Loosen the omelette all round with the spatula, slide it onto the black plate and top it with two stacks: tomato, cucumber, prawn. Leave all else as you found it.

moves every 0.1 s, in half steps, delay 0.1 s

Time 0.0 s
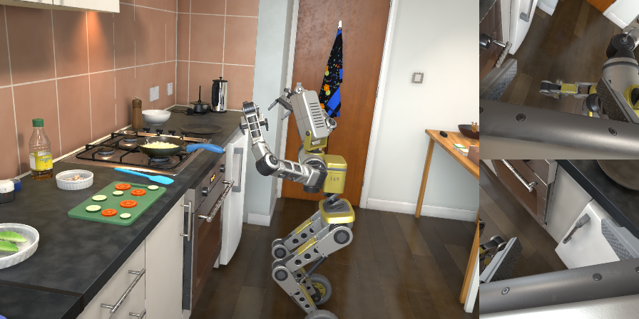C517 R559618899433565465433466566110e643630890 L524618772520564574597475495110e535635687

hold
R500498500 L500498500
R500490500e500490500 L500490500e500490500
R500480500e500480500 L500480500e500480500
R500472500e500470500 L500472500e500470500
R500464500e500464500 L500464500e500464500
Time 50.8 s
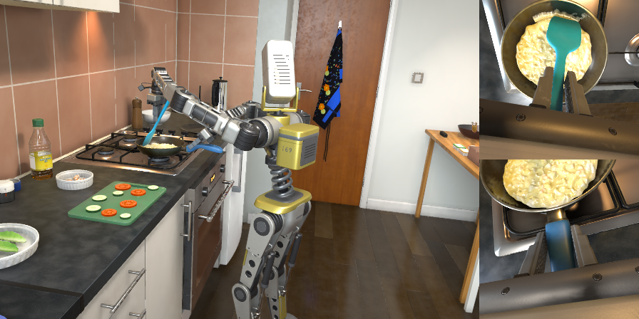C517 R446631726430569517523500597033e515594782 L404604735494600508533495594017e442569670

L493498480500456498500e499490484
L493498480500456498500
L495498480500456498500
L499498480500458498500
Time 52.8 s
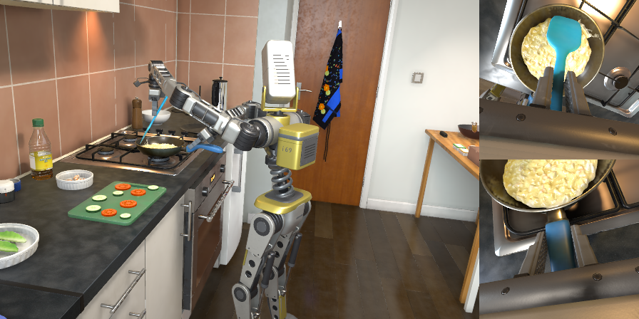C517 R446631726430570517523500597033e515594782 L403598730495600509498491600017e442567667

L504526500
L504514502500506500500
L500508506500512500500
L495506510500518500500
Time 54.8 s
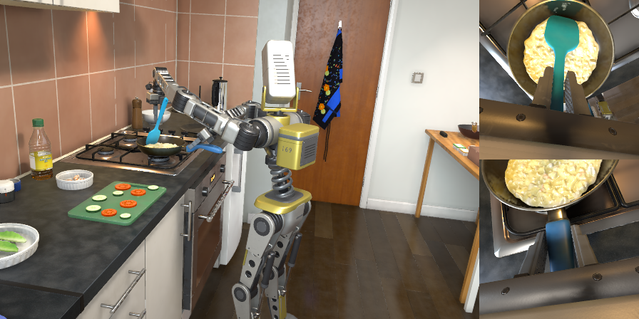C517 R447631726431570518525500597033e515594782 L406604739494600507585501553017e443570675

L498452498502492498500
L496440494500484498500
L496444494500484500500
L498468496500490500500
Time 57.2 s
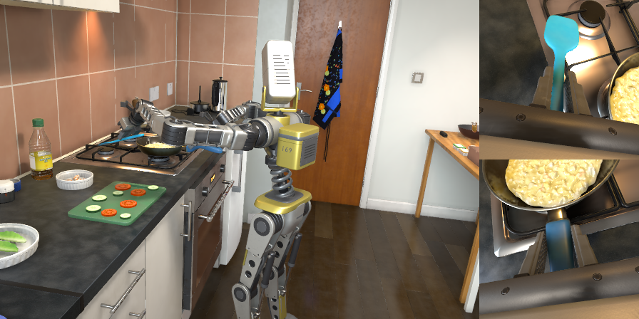C517 R447631726430570518524500597033e515594782 L370621691441568543561503579017e445591608

L444560438515488515500
L452554445513488515500e515514479
L463544455511490513500
L474530470507494509500
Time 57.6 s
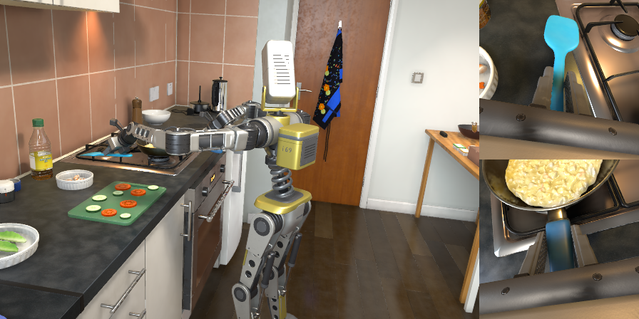C517 R447631726430570518524500597033e515594782 L359633678430556543553501585017e448595603

L487518485504498504500
hold
L500500498
hold
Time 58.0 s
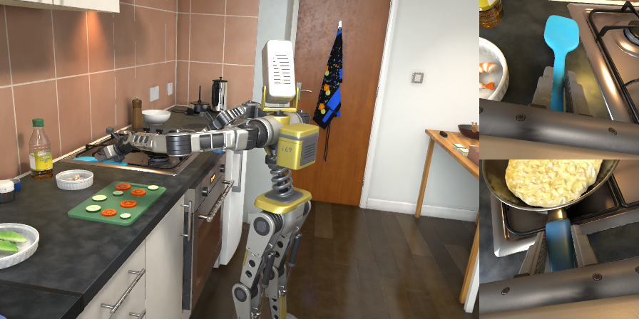C517 R447631726430570518524500597033e515594782 L357637675427553544552500586017e449595602

L500502500
L496512504502500502500
L492524505504500506500
L490536505505498510500
L490544505507498511500
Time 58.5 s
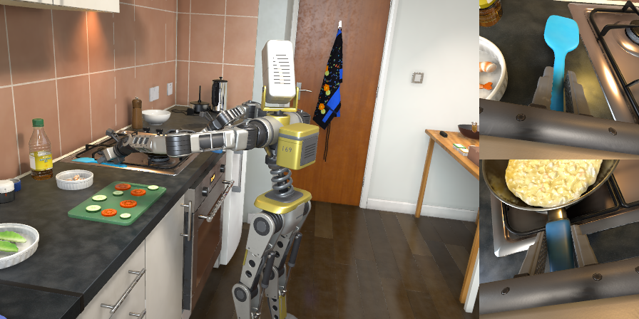C517 R447631726430570518524500597033e515594782 L355640676426550544551500586017e448597604

L492544505505500508500
L494538504504502506500
L496526502
L500516502502500502525
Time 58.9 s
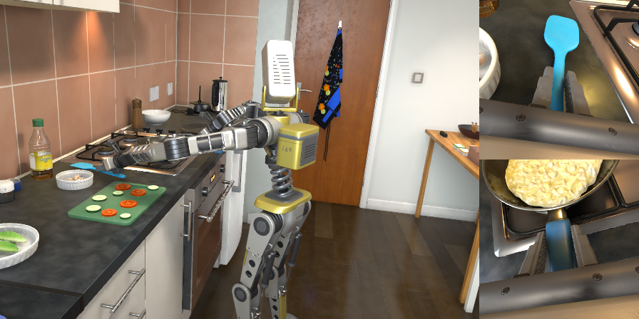C517 R447631726431570518524500597033e515594782 L354649677423544546552500586017e446602606

L500506500
hold
hold
L500500500498500498500
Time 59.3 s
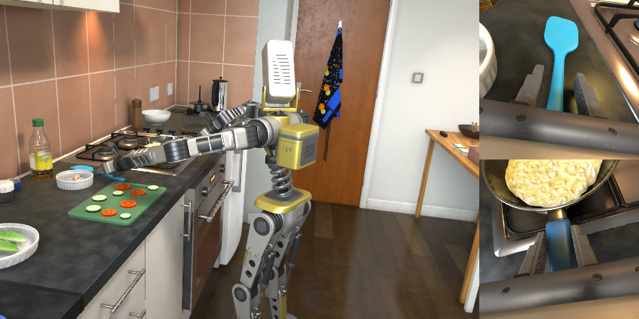C517 R447631726430570518524500597033e515594782 L354651677423543546551500586042e447602606

L502494496493500489500
L506488494487498481500
L511488491484498473500
L517492491480500467500
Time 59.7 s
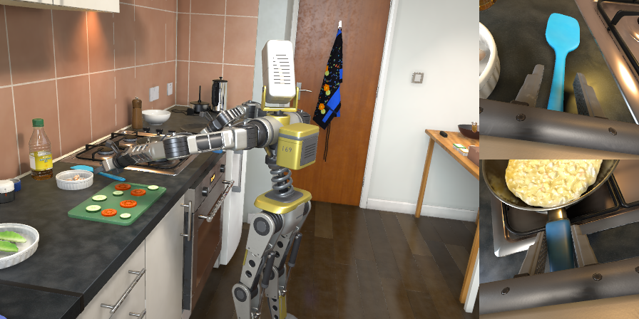C517 R447631726430570518524500597033e515594782 L355649676427554542551500586042e446597607

L519494489477502460500
L525500490471502452500
L527504486468500446500
L531504484466500444500e467474570
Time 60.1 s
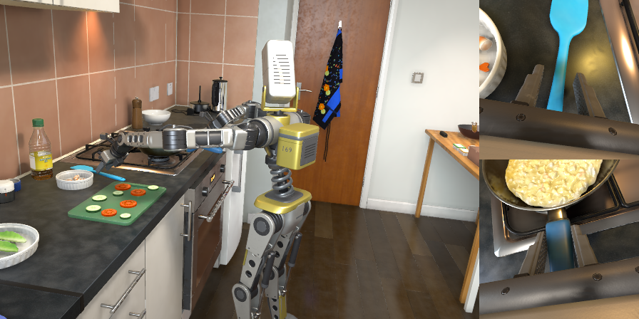C517 R447631726430570518524500597033e515594782 L359648673449581530551500586042e441592614

L531504482466500444500e468472584
L529500482467500448500e470484592
L525500486473500456500
L521502489480500467500
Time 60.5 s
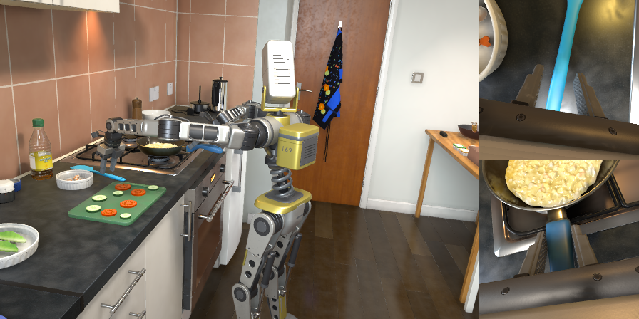C517 R447631726430570518524500597033e515594782 L365648670486599508551500586042e435588632

L515500491486500477500
hold
hold
hold
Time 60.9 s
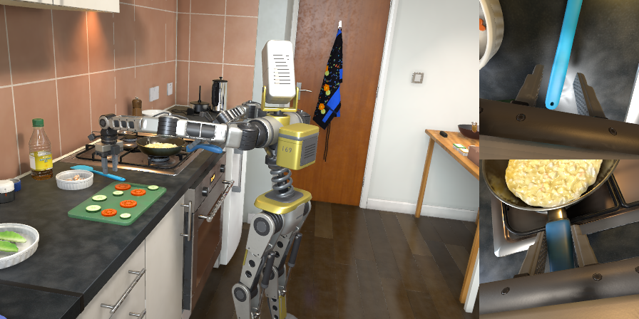C517 R447631726430570518524500597033e515594782 L368648669500600500552500586042e434589639

hold
L500506500500498498500
L500512500
L500516500
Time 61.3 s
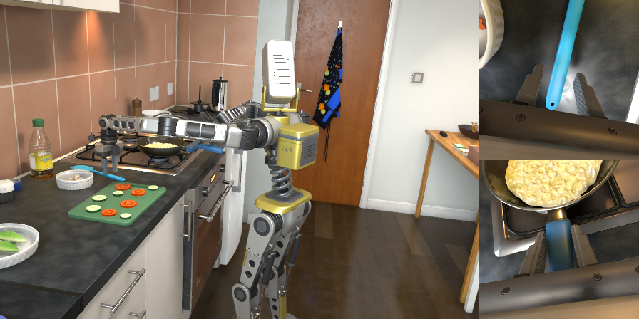C517 R447631726430570518524500597033e515594782 L368650669501600500551499586042e434590640

L500518500
L500516500500498500500
L500514500500498500460
L500508500500500500460
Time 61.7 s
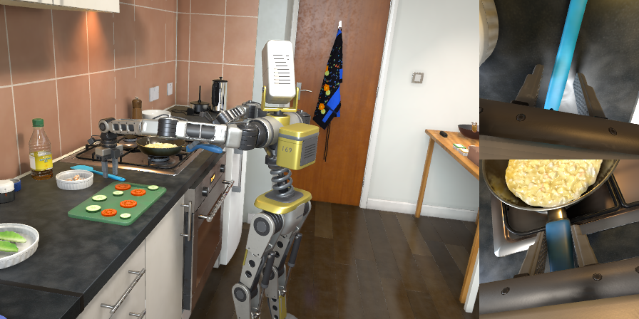C517 R447631726430570518524500597033e515594782 L368653669501600500550499587033e434591640

L500502500500500500467
L500500500
L500496500
L500478500500504500500
L502456500500512502500
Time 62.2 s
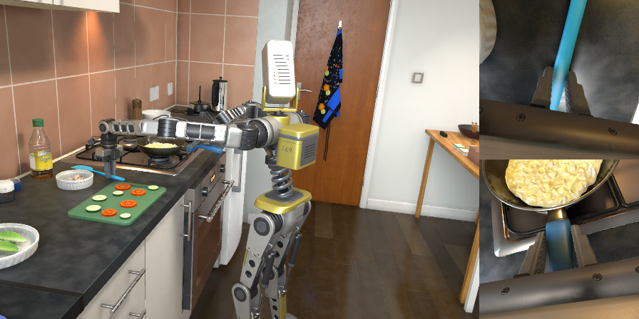C517 R447631726430570518524500597033e515594782 L368653669501600500550500586018e434590640

L506432498500528502500
L510418495500544500500
L513416489500564498500
L517422483500578500500
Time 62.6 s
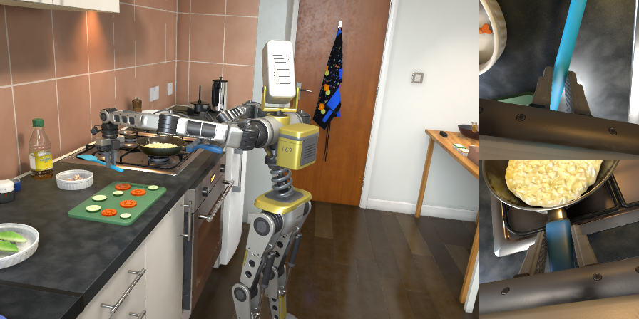C517 R447631726430570518524500597033e515594782 L370638668500600500571500571018e435583637

L519436481500586500500
L519450481500588500500
L519464487500590500500
L519474491500590500500e510486477
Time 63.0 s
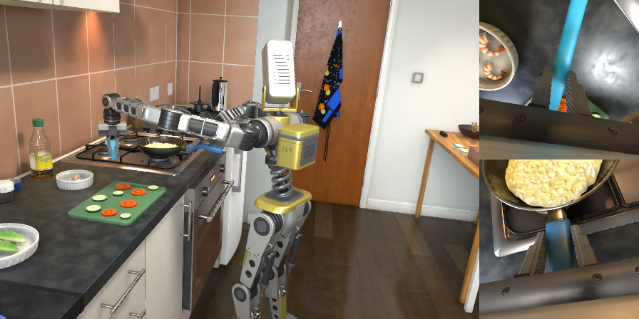C517 R447631726430570518524500597033e515594782 L374624664500600500599500513018e437579630

L518484497500590498500
L516492505500590498500
L515500513500590500500
L515504517502590500500
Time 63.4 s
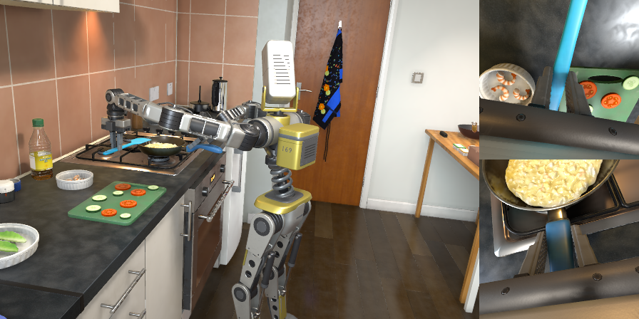C517 R447631726430570518524500597033e515594782 L377621664500600499585500448018e438578627

L514512525502590498500
L514520533500590498500
L511532543500590500500
L509544547502588500500e493508518
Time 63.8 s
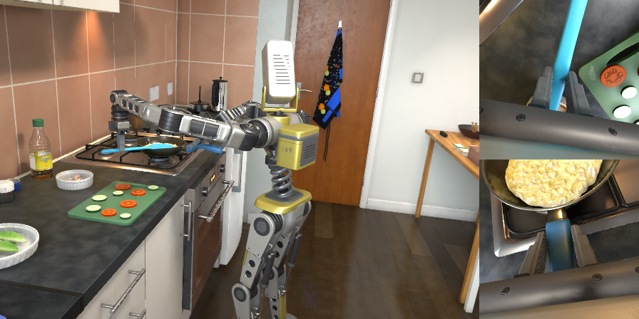C517 R447631726430570518524500597033e515594782 L381625670500600500533499406019e437580628

L511560551502584498500
L510572553500578500500
L509580545500562500500
L508578535500544500500
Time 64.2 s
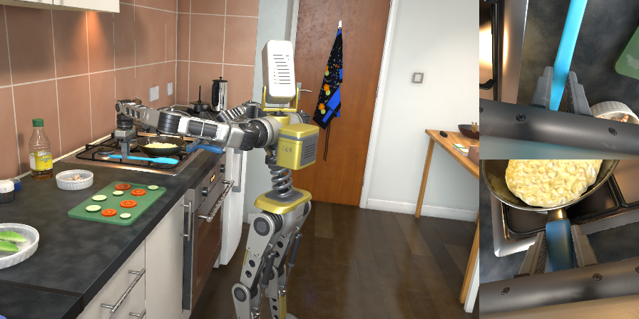C517 R447631726430570518524500597033e515594782 L382639681500600500473500404019e435585633

L504564522502526500500
L503548512502514500500
L502532504
L500518502500500500524
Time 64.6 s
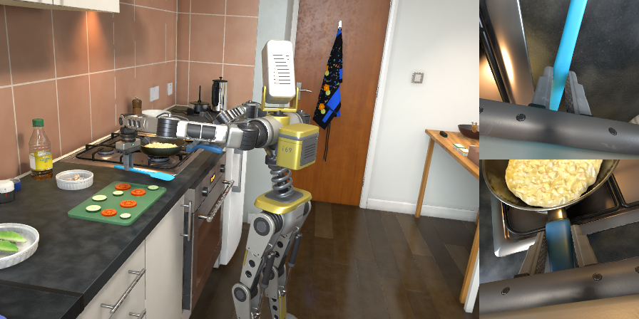C517 R447631726430570518524500597033e515594782 L383652686500600500456500410019e434590635

L500508500
L500502498498500500500
L500500498
L500496500500500500500
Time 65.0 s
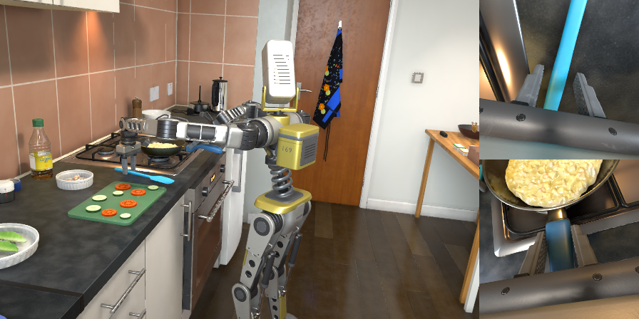C517 R447631726430570517524500597033e515594782 L383654686500600500456500410042e434590635

L500486500
L500476500
L500470500
L500468500
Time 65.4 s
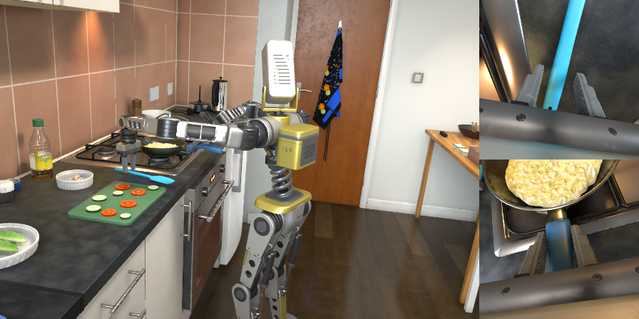C517 R447631726430570517524500597033e515594782 L383650686500600500457500410042e434588635

L498468500
L498472500
L500484500
hold
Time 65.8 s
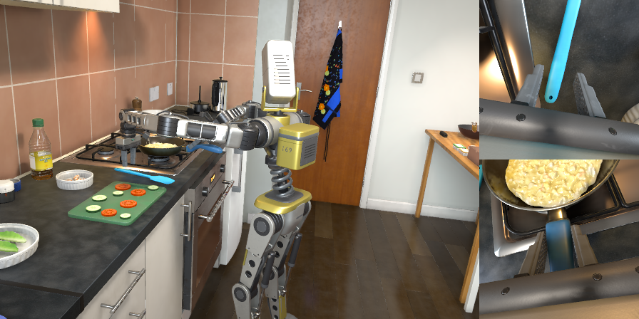C517 R447631726430570517524500597033e515594782 L383644686500600500457500410042e435586635

L500500500
hold
hold
hold
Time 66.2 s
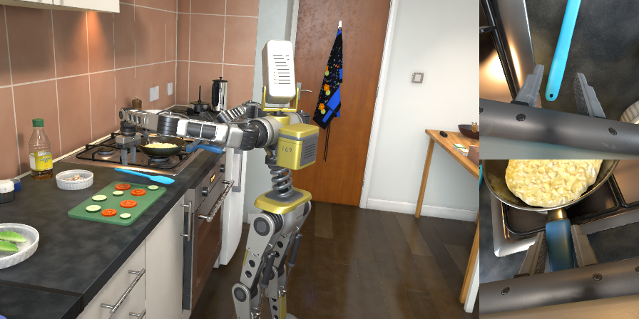C517 R447631726430570517524500597033e515594782 L383643686500600500457500410042e435586635

hold
hold
R500492500500498504500 L503492492502484502500
R500482500502498506500 L505482486502464502500
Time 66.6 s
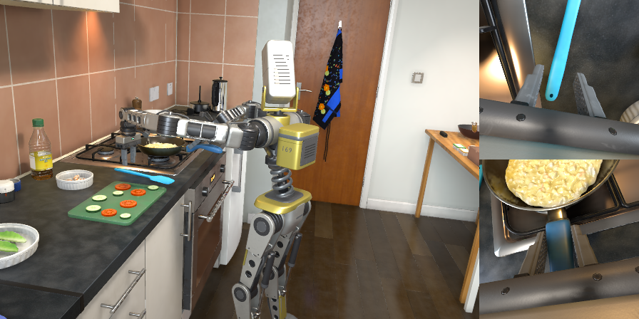C517 R447631726430570517524500597033e515594782 L383643686500600500458500409042e435586634

R498462498503500508500 L508470476504446504500
R500448498503500510500e502468500 L510464471506430506500e515480455
R500438500 L510460465509418509500
R496428502503500514500 L512456465511412509500
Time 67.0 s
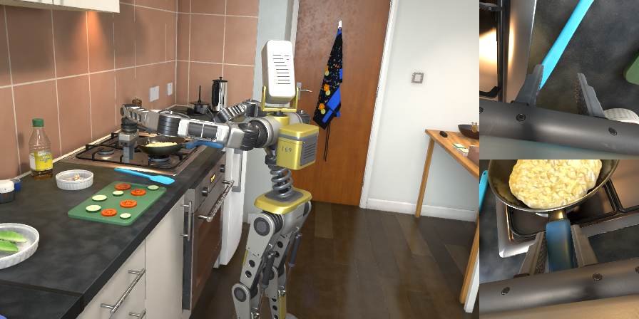C517 R447624726430569517523500597033e515588782 L385637680495600503501503400042e438583625

R500434502 L510458465515410509500
R500448500 L511462463519410511500
R500470500 L511464463521410511500
L508468464525410510500
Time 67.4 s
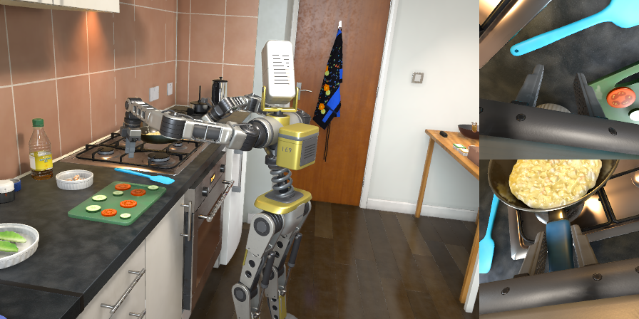C517 R447613726428567517523500597033e516584782 L387628672483598508562517424042e444584612

L508472466529412510500
L508474464533414510500
L508476464537416511500
L508480464541418509500
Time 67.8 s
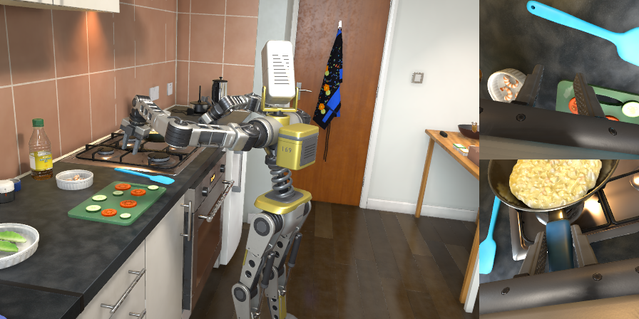C517 R447613726428567518523500597033e516584782 L389622665468593515592535483042e451589600

L508484464545420509500
L508486464548422507500
L508488466554426508500
R500494500503500510500 L508490466558430508500
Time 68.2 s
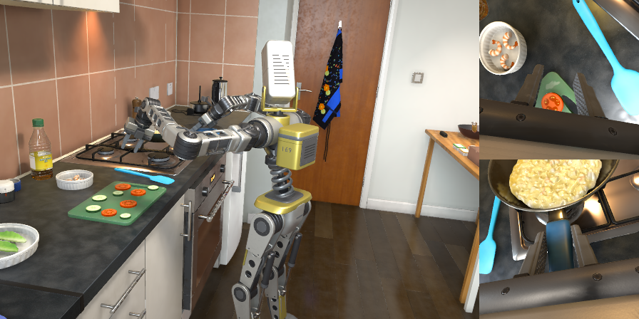C517 R447613726428567518523500597033e516584782 L391618657450584522580535549042e461596590

L508490466556436506500e552544465
L508492470554442504500e548546471
L505494478544456503500e537536480
L503496484530470502500e525524490
